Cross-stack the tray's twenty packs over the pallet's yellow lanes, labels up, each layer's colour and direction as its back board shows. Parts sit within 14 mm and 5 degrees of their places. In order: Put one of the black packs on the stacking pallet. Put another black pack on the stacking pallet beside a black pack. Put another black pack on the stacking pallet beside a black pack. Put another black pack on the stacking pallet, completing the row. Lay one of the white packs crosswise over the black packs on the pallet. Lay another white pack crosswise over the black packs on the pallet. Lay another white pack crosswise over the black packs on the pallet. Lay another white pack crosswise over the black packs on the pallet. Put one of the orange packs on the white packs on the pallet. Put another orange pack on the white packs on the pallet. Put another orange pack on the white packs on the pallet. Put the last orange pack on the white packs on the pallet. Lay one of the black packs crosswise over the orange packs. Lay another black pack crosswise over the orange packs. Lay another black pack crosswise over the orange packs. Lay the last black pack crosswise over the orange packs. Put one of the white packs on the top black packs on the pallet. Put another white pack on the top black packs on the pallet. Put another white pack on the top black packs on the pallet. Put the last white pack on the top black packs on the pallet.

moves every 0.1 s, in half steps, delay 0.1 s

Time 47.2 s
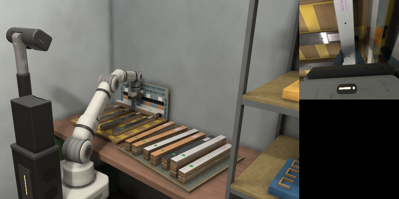C517 R479657696501600500566500575034e444589610

hold
hold
hold
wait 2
R500476500
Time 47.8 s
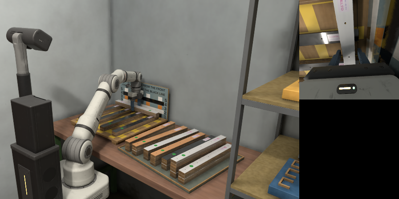C517 R479658696500600500566500575052e445589610

R501454497
R507446484500504500500
R517458466500510500500
R534468441500518500500
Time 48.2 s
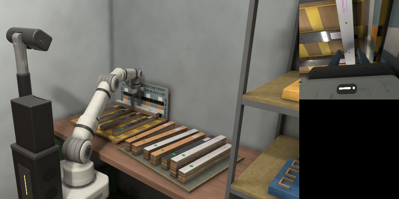C517 R479651695500600500567500575052e444588609

R546472419500526500500
R556476404500530500500
R557480398500532500500
R556484397500532500500
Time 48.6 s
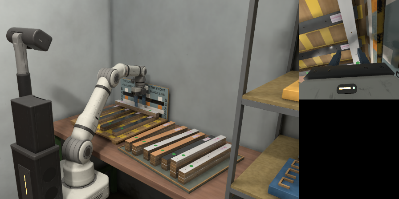C517 R486646683500600500576500565052e446577597

R556488397500534500500
R556490397498534501500
R559490397498532501500
R559490397497532499500
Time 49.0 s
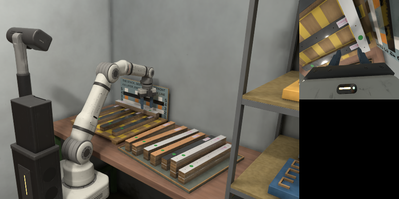C517 R497643662500600501589500546052e447568583

R559492397499532498500
R557494398499532498500
R557494398500532500500
R557494398500532500500
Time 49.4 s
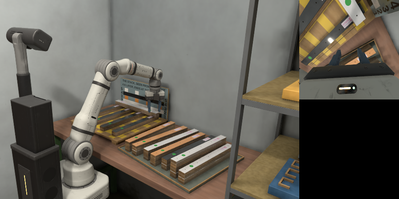C517 R511641638500600500598500521052e449563571

R559496397500532500500
R558498396497534499500
R556498397497534499500
R557498398500532500500
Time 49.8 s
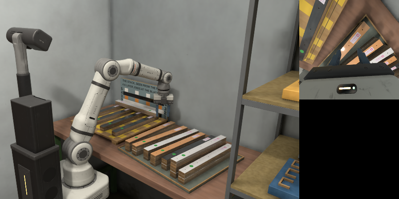C517 R522640617500600501600500498052e450560562

R559498397500532500500
R559500397498532501500
R557500398497532499500
R557502398499532498500
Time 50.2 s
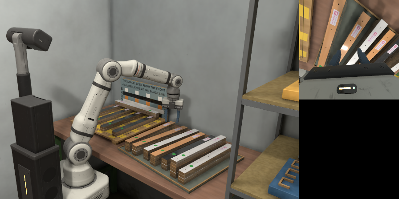C517 R534640596499600501597501475052e453560555

R557502398499532498500
R559502397500534500500
R559504397500534500500
R559506397499532498500
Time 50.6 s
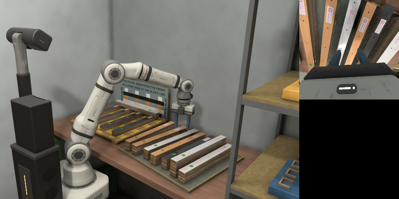C517 R544641578500600500590500457052e459561549

R557508398497532499500
R556512401497532499500
R552516406500530500500
R541520425500524500500
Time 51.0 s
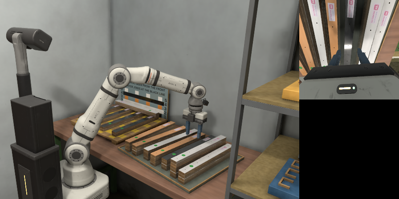C517 R557642554500600500576500435052e467565543

R528522447500516500500
R516516473499508498500
hold
hold
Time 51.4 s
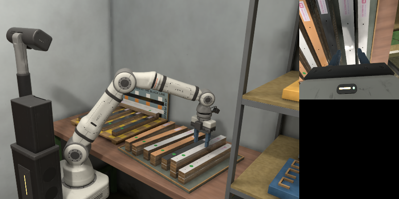C517 R563646543500600501567501426052e473568539

hold
R500518500
R499534498
R499542498
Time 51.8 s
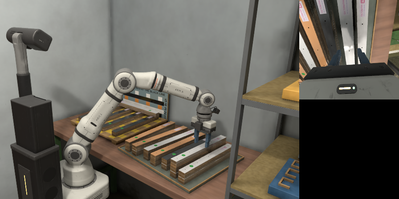C517 R564647543500600500567500426052e473568539

R500536500500500500460
R500524500500500500460
R501512502500500500460
R500502500500500500460
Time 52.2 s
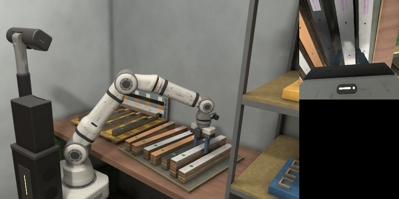C517 R564655542500600500567500426043e474569539

R500500500500500500465
hold
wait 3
R500478500
R498456501
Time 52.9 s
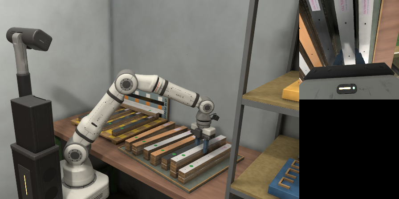C517 R564655542500600500567500426034e474569539

R493446507500498500500
R484452519500494500500
R468462543500484500500
R450472564500476500500
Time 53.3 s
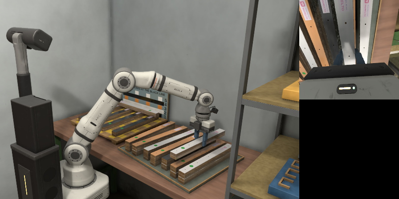C517 R562647544500600500568500427034e471567540

R437480580500470500500
R431486586500468500500
R429490589500468500500
R430494591501468502500
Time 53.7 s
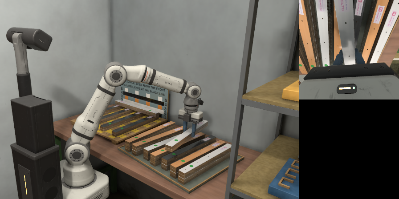C517 R549642561500600500583500444034e461562544

R430496591501466502500
R430496591501466502500
R429496589500468500500
R429498589500468500500
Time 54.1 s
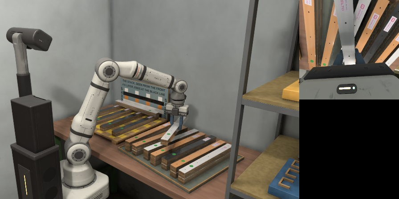C517 R537642578500600500593500462034e452558549

R430500591501468502500
R430500591501466502500
R431502590501466502500
R430504591502466499500
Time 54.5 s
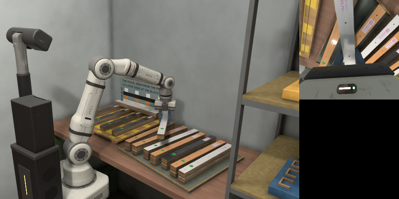C517 R521642599500600499599500488034e445556553

R430504591502468499500
R429504589500468500500
R431504590501468502500
R431506590501466502500
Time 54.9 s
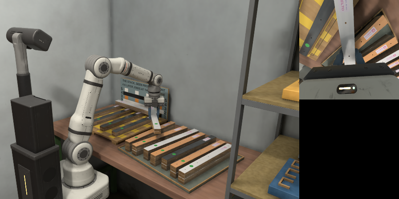C517 R506643617500600499599500511034e440556557

R431506590501466502500
R430506591500468500500
R430508591500468500500
R430508591503468501500
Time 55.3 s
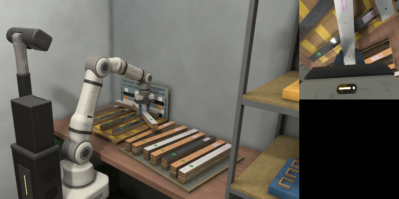C517 R492645636500600499594500534034e438557564

R431510590501466502500
R431510590501466502500
R431514590500468500500
R431516590502468499500
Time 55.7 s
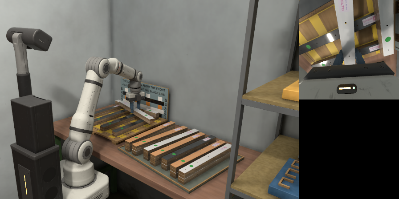C517 R478647655500600499583500555034e437561574

R434518586502468499500
R439520580501470502500
R451524561501478502500
R467524542501486502500
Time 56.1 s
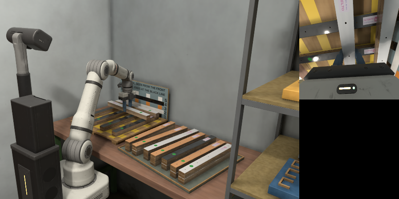C517 R465652672500600500569500572034e435566586

R485514521
R495504508500498500500
R500498500
hold
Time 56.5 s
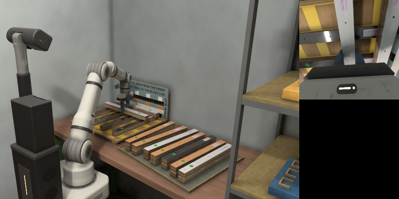C517 R462655676500600500566500575034e434569591

hold
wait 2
R501496497
hold
hold
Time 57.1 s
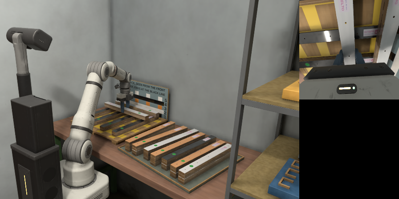C517 R462655676500600500566500575034e434569591

hold
R498508501
R497516502
R497516502
R498508501500498500518
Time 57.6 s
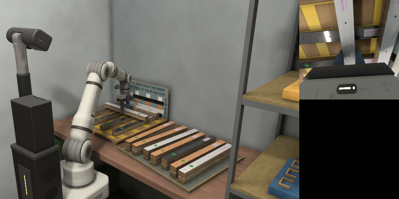C517 R462656676500600500566500575034e434569591

hold
hold
R500502500500500500500
hold
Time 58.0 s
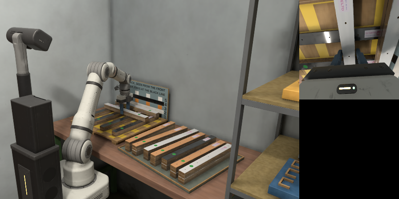C517 R461657676500600500566500575044e434569592

hold
hold
hold
R500476500
R501452497500502500500
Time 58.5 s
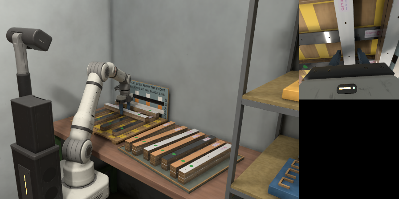C517 R461658676500600500566500575052e434569592

R509444485500508500500
R523456469500516500500
R543468447500526500500
R554476431500534500495
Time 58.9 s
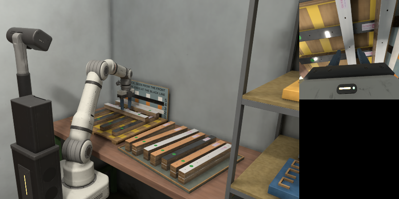C517 R464648672500600500571500570052e434567588

R559482421500540500500
R561488420500542500500
R561492420500540500500
R561494420499540498500
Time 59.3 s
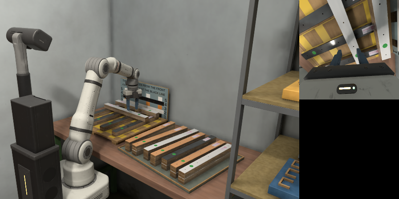C517 R476644656500600501588500548047e436562577

R559496421499540498500
R559498421497542499500
R561498420498540501500
R561500420500540500500
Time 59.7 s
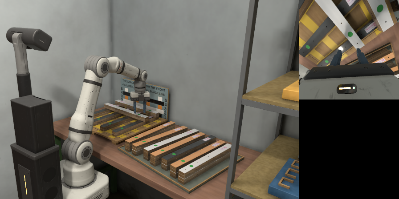C517 R488644640500600500598500521047e437558567

R561500420500540500500
R559502421499540498500
R560504422499540498500
R559504421499540498500
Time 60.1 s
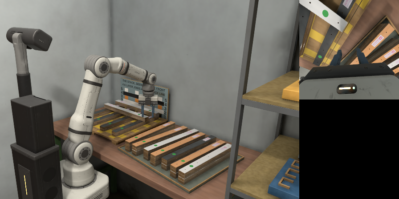C517 R501644623500600500600500493047e439556560

R561506420498540501500
R561506420498540501500
R561508420499542498500
R559510421499542498500
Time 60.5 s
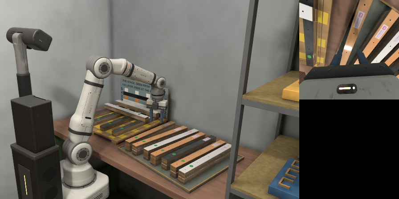C517 R513645607499600500594501465047e442556556

R559512421499540498500
R562514421500540500500
R560516422500540500500
R557520425500538500500
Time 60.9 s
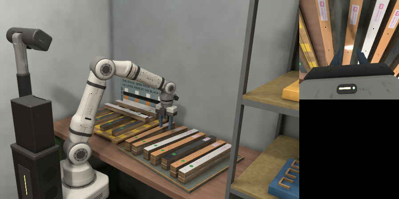C517 R525648591500600501579501439047e446557552

R546526438497532499500
R535528454497522499500
R518520477499512498500
R506508491
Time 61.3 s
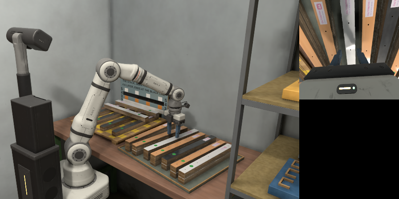C517 R533652580499600500567500425047e452559550

hold
hold
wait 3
R498500501
hold
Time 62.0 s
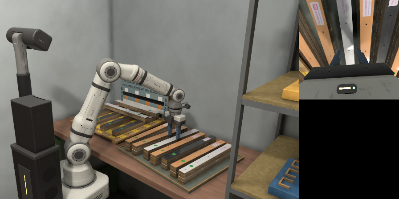C517 R534653579500600500565500424047e453559550

hold
hold
R501518502
R501536502
R501544502
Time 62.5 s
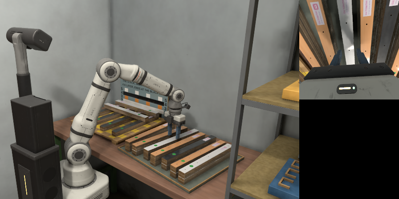C517 R534654579500600500565500424047e453559550

R500536500500500500460
R500522500500500500460
R500512500500500500460
R500502500500500500460
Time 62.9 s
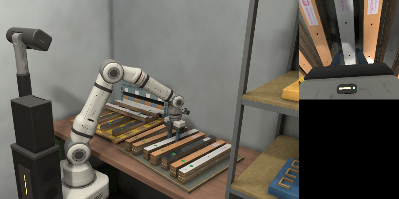C517 R534662579500600500565500424040e456560551

hold
hold
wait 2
R499476498
R497452502
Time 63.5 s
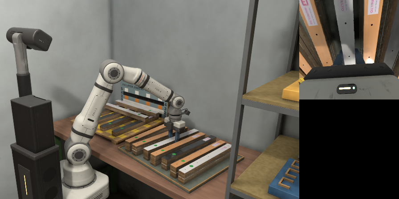C517 R534662579500600500565500424034e456560551

R487434510500492500500
R473434524500484500500
R453444541500474500500
R432456554500466500500
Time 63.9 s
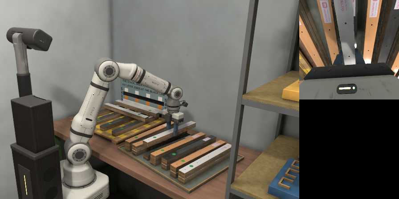C517 R531650582500600500571500429034e451558550

R423470562500460500500
R424478564500458500500
R426484563501458502500
R426486563501458502500
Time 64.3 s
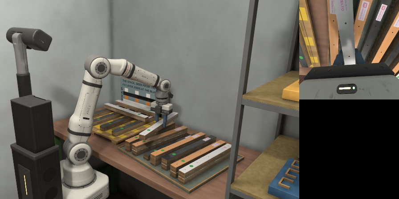C517 R516644595500600499588499452034e441555550

R423490562501460502500
R424492564500460500500
R424494564500460500500
R424494564501458502500
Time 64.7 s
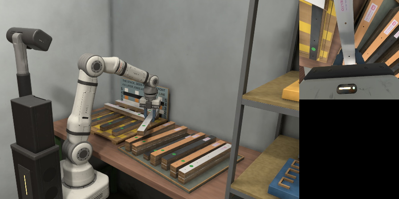C517 R502643606500600499597500475034e434554551

R424496564501458502500
R426500563501460502500
R426502563501460502500
R424502564501460502500
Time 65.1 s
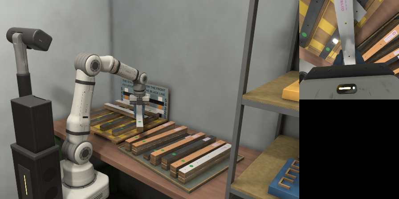C517 R485643621500600499600500508034e430553552

R424502564500460500500
R424504564502460499500
R426508563503458501500
R426510563501458502500
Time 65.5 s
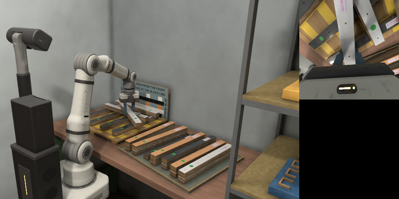C517 R469644634501600500593500536034e428554556

R424512564501460502500
R424516564500460500500
R426522563500460500500
R431530560500462500500
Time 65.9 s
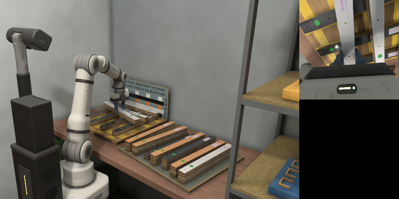C517 R454647647501600500579500562034e426555563

R448534544501472502500
R466534528501482502500
R484522512501492502500
hold
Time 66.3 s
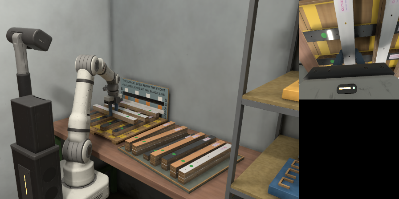C517 R444654655500600500566500575034e425558572

hold
hold
hold
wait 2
R502498499
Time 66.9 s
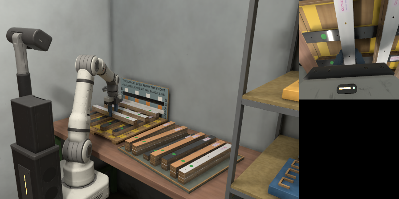C517 R444654656500600500566500575034e425558572

hold
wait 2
R497508502
R495516503
R497516502
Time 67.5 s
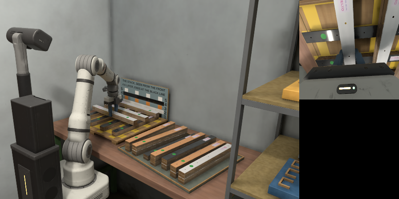C517 R444655656500600500566500575034e425558573

R498510501500500500518
hold
hold
hold
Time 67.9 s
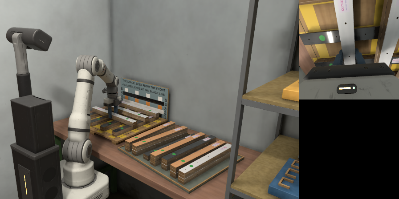C517 R444657656500600500566500575036e425559574

hold
hold
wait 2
R500476500
R502454496
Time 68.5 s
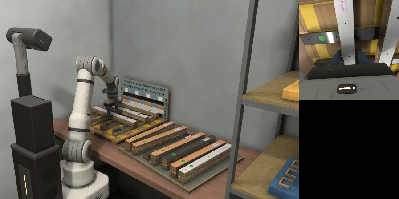C517 R444657656500600500566500575052e425559574

R512448485500504500500
R528460473500510500500
R550470452500518500500
R567476434500526500489
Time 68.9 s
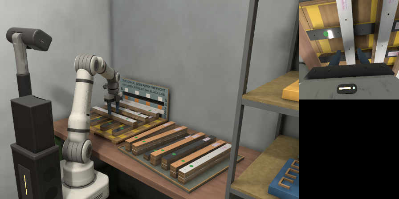C517 R446649653500600500568500573052e425557569

R581482421500530500500
R584488419499532498500
R585492417499532498500
R585492417499532498500
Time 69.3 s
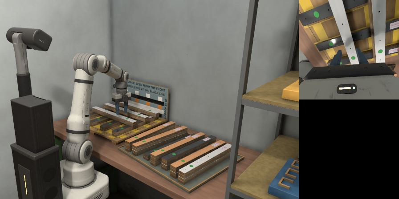C517 R459645641499600501580500561047e426554558

R587494417500532500500
R587496417497534499500
R586498415497534499500
R585498417499532498500
